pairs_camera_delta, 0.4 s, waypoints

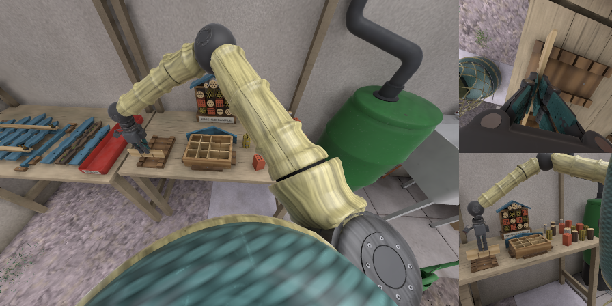R -452 -18 810, 0 65 76, 3 -76 65, 5. Head -26 49. Camera 736, 0 -65 -76

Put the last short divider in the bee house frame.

position x=+112 y=-30 z=+2 rotation rx=-0.3 ry=-16.3 rz=-19.1 grip=-5 | head pan=+0.1 tilt=+0.0
